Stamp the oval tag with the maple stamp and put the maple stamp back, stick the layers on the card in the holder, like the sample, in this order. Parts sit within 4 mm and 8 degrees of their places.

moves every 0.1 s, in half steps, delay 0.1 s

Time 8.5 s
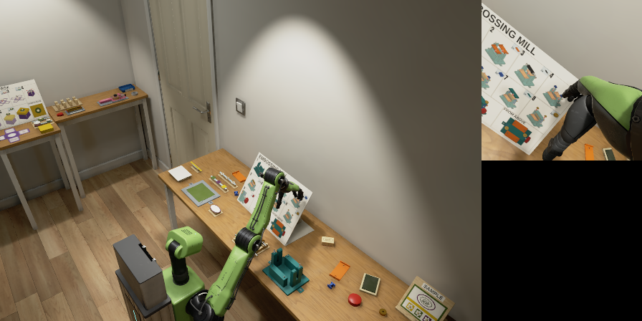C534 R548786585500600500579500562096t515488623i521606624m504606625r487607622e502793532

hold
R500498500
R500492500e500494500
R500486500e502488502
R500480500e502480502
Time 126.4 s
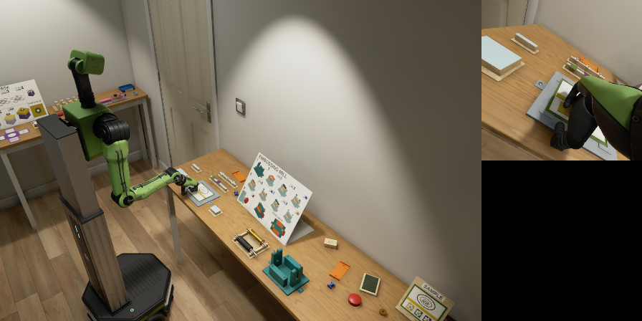C534 R421846677496600507579499561018t517523606i517570607m507543574r490540566e353792606

R529470528500500500500
R552470548502500498500i500500499
R571478564
R578484571502502500500
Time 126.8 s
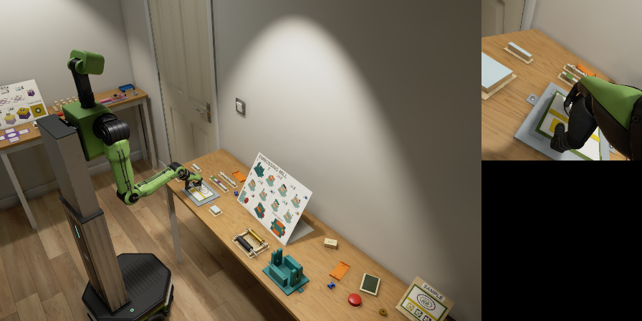C534 R428840684497600507579499561021t516521606i517573608m507543574r490540566e358793611

R581486574504502499500
R580486572504502497500
R575490567
R566498558
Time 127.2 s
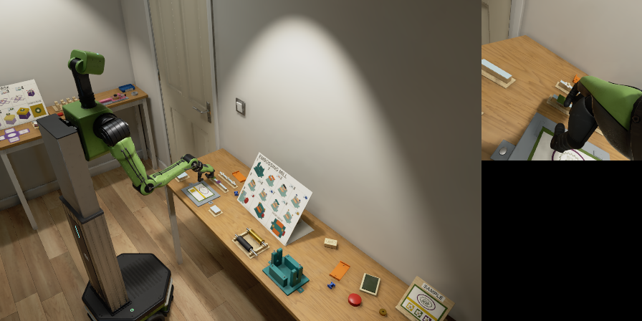C534 R445837700497600509580497560021t516521606i517572607m507543574r490540566e374790626

R544514538
R521524517
R505528503
R500522500
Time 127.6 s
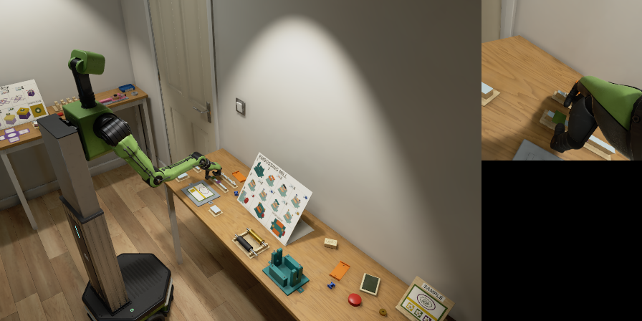C534 R453841707497600508580497560021t516521606i517572607m507543574r490540566e384785636

R500514500
hold
hold
hold
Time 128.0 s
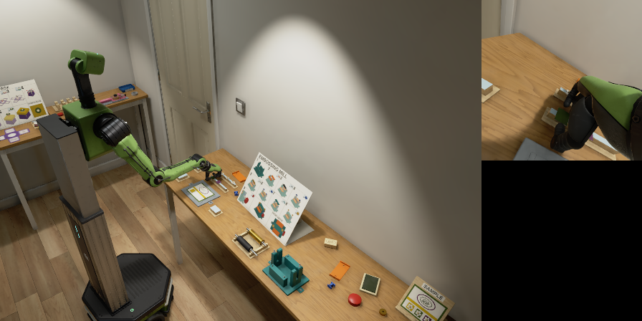C534 R453843707498600509580497560021t516521606i517572607m507543574r490540566e385785636

Rt501504500i501496500
Rt501505500i501495500
hold
Ri500496500
Rt500501500i500496500
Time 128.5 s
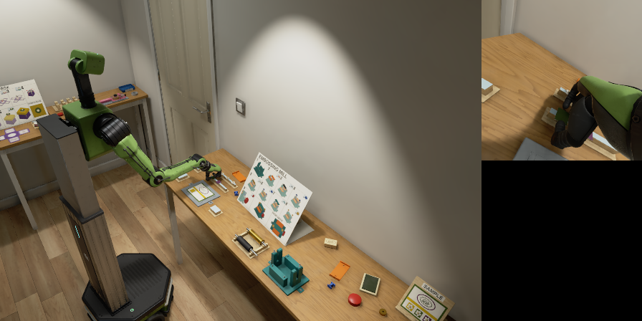C534 R453843707498600509580497560014t517526606i518567607m507543574r490540566e385785636

Rt500502500i500496500
Rt500503500i500496500
Rt500504500i500496500
Rt501500500i500499500
Rt500501499i500498499m500500498r500500498
Rm500500497r500500497
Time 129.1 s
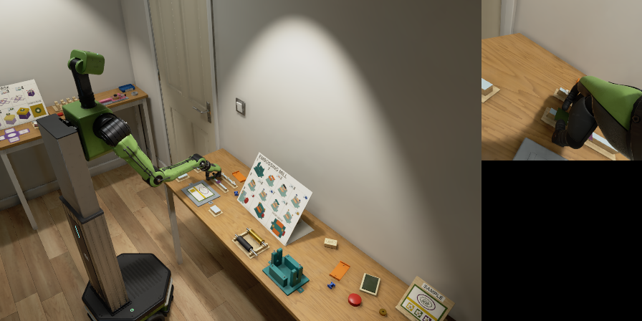C534 R453843707498600509580496560011t517528607i518564608m507543574r490540566e385785636

Rt500503499i500497499m500500497r500500497
Rm500500497r500500497
Rr500501498
Rm500500498r500501498
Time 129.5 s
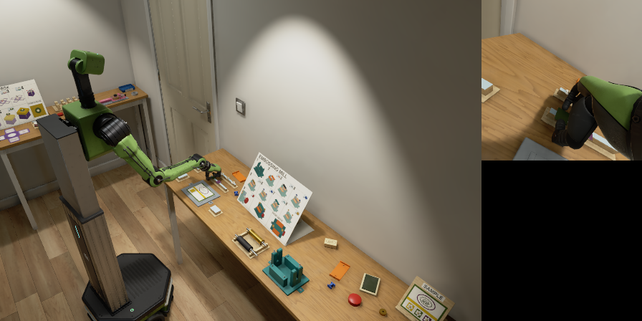C534 R453843707498600509580496560010t517528607i518564608m507544570r490540562e385785636

R500500500
R500490500
R498480498
R492472487502502500500
R479476469500502498500
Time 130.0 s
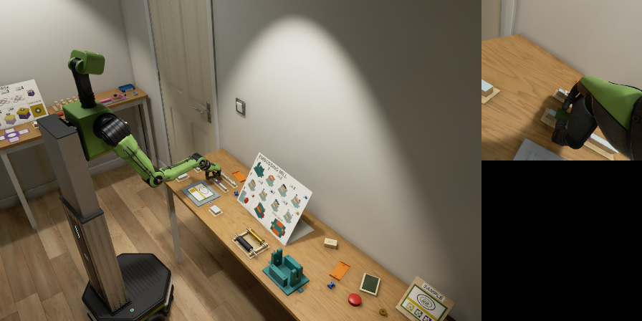C534 R453841707498600509580497560010t517528607i517564608m507544568r490541561e384785635

R461488443
R447502423499500496500
R442510414499500496500
R440512414497500496500
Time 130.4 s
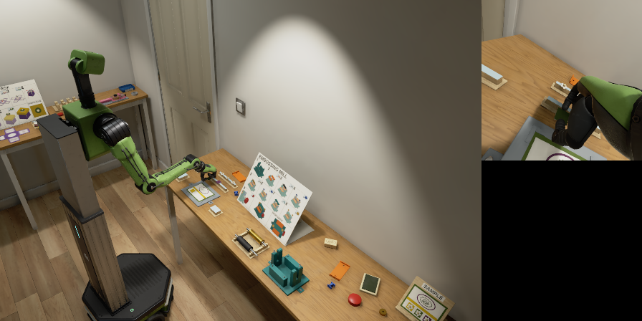C534 R446838696500600509580495559010t517529607i517564608m507544568r490541561e375790625

R440514414497500496500
R442514418497498496500
R458518440498498498500
R474520464
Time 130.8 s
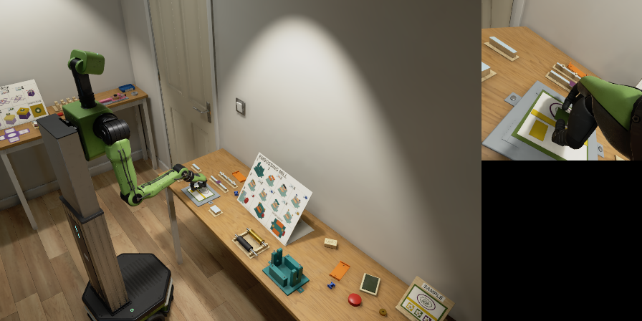C534 R433841678503600507580493559010t517529607i517564608m507544568r490541561e362792606

R489520483498500500500
R497516494
hold
hold
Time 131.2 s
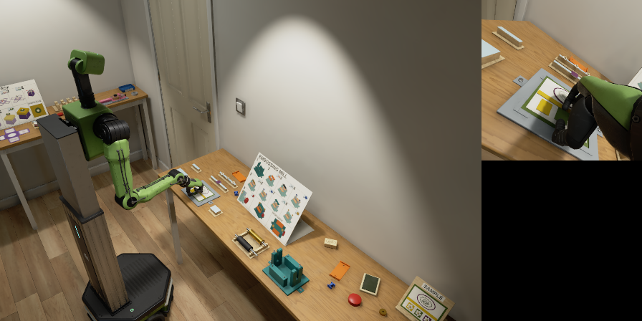C534 R430845673503600506580494560010t517529607i517564608m507544568r490541561e359792602

hold
hold
Rt500501500i501498499
Rt499500500i500499500
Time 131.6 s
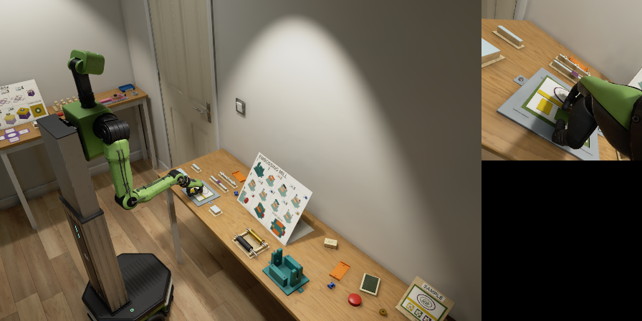C534 R430845673503600506580494560010t517529607i517564608m507544568r490541561e359792602

Rt500498500i500502500
Rt500497500i500503500
Rt500495500i499506500m500500501r500500501
Rt500497500m500500503r500499503
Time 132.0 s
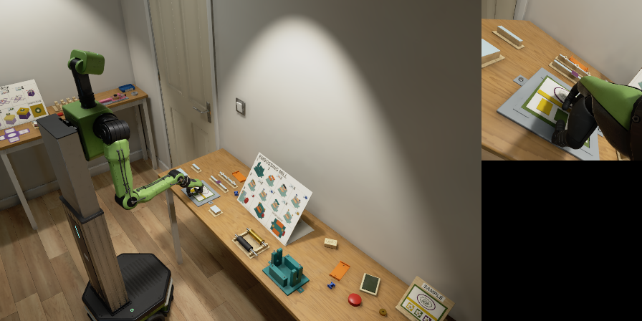C534 R430845673503600506580494560013t517527607i518566608m507544568r490541561e359792602

Rm500500504r500499504
Ri500501499m500500504
Rr500500502
hold
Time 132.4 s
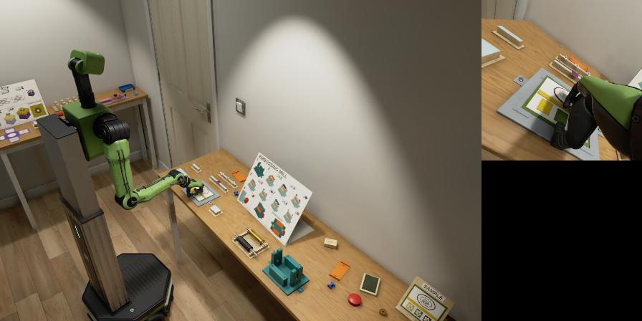C534 R430845673503600506580494560018t517524607i517570608m507543573r490540564e359792602

Rm500500501r500500501
Rr500500501
hold
R500498500
R498494500
R495490497498500502500
R489490492497500505500
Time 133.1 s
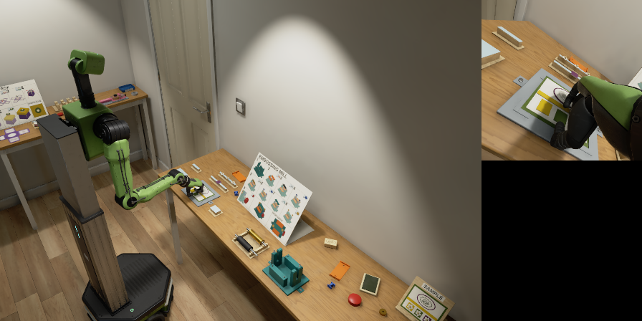C534 R430844673503600506580494560018t517524607i517570608m507543574r490540566e359792602

R484496488495500505500
R482504489495500505500
R486510490497500505500
R493512495
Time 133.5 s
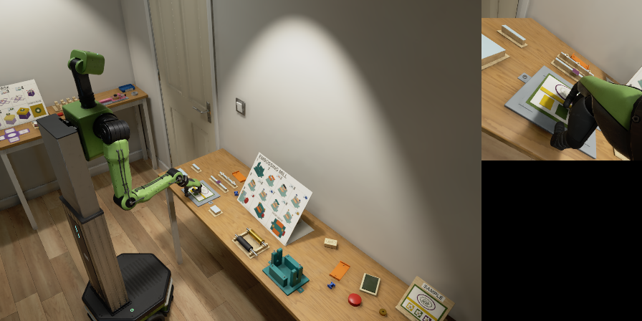C534 R427844670500600503580499560018t517524607i517570608m507543574r490540566e357792601

R500514498
R500512502
R500510500498500502500
hold
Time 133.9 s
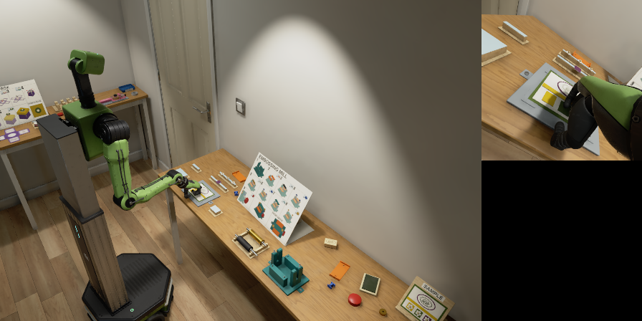C534 R426846670499600503580499560018t517524607i517569606m507543574r490540566e357792601

Ri500501502
hold
hold
R500492500t499498500i499504503
R507478505500500500500i499505503
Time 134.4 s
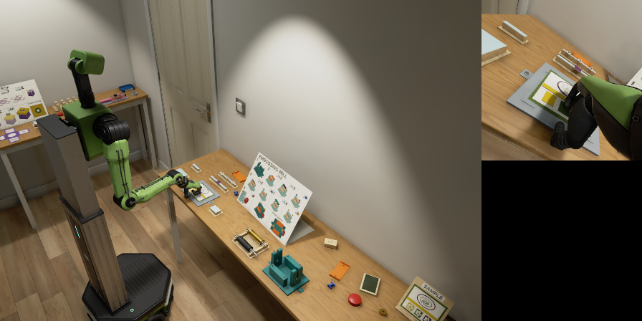C534 R426846670499600502580500560017t517524607i517569606m507543574r490540566e357792601

R532470523500500498500
R557472542499500496500i500500499
R576478557499500496500
R585482563499500496500
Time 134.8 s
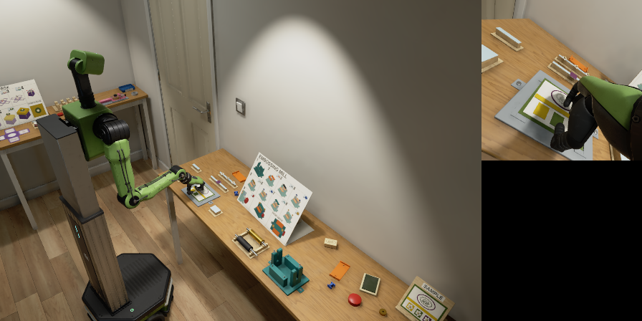C534 R432841674500600502580499559021t516522607i516573609m507543574r490540566e363792606

R587484565
R585486563499500496500
R580492558
R573498551
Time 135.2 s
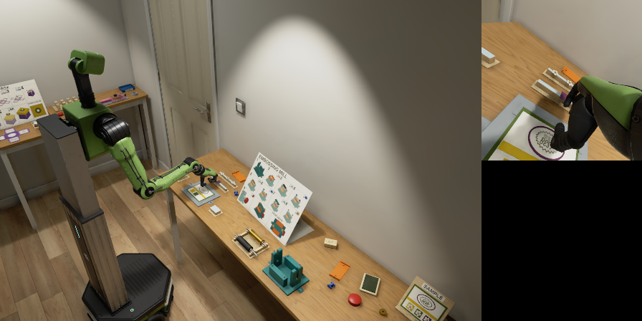C534 R450838688502600501580497560021t516522607i517573608m507543574r490540566e378790620

R548512533
R523524517
R507528503
R502522500
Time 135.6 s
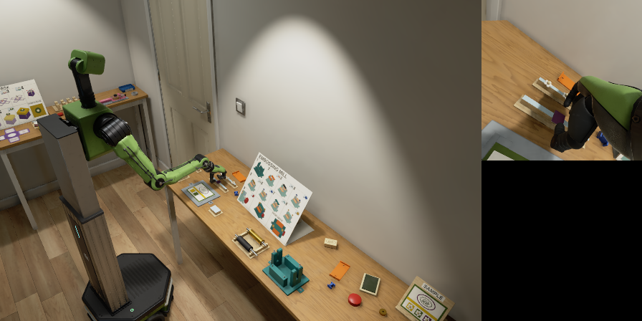C534 R461840696503600501580497560021t516522607i517573608m507543574r490540566e388785630

R500514498
hold
hold
hold
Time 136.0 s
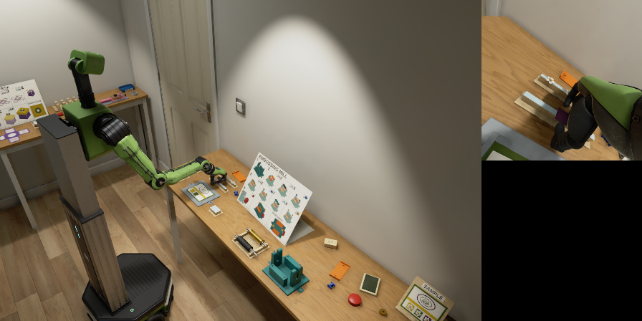C534 R462843696503600501580497560021t516522607i517573608m507543574r490540566e388785630

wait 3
Rt501505500i501495500
hold
Ri501495500
Ri500495500
